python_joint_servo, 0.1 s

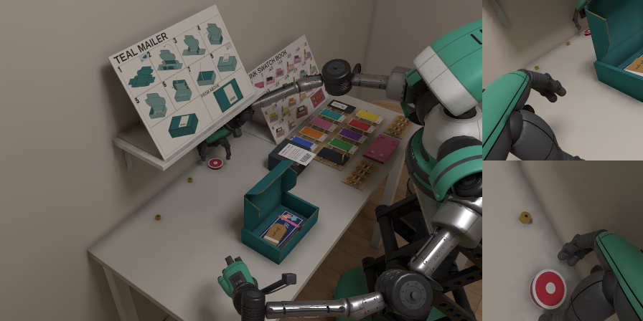R joints 91 31 -108 48 88 -37 22, 718 -266 46, -1 1 -100, 100 4 -1, 72, tips 15 3 124, 24 90 125, 6 91 125, -10 40 66, -22 39 59. L joints 56 44 -27 54 105 -86 -58, 571 318 122, -11 -42 -90, -56 78 -29, 85, tips 15 3 124, 24 -97 125, 7 -97 125, -10 -40 66, -22 -39 59. Torso joints 254. Base. Camera 524 1011 1112, 6 -76 -64, -100 -7 -1
right.servo_j([1.591, 0.533, -1.885, 0.830, 1.533, -0.638, 0.383])
right.gripper.move(0.072)
right.move_thumb(0.015, 0.003, 0.124)
right.move_index(0.024, 0.090, 0.125)
right.move_middle(0.006, 0.091, 0.125)
right.move_ring(-0.010, 0.040, 0.066)
right.move_little(-0.022, 0.039, 0.059)
left.servo_j([0.970, 0.776, -0.475, 0.940, 1.838, -1.497, -1.017])
left.gripper.move(0.085)
left.move_thumb(0.015, 0.003, 0.124)
left.move_index(0.024, -0.097, 0.125)
left.move_middle(0.007, -0.097, 0.125)
left.move_ring(-0.010, -0.040, 0.066)
left.move_little(-0.022, -0.039, 0.059)
torso.move(0.254)
base.move(0.000, 0.000, 0.000)

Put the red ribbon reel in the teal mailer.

right.servo_j([1.592, 0.533, -1.887, 0.832, 1.529, -0.636, 0.389])
right.move_thumb(0.015, 0.002, 0.124)
right.move_middle(0.006, 0.090, 0.125)
right.move_ring(-0.010, 0.040, 0.065)
right.move_little(-0.021, 0.039, 0.059)
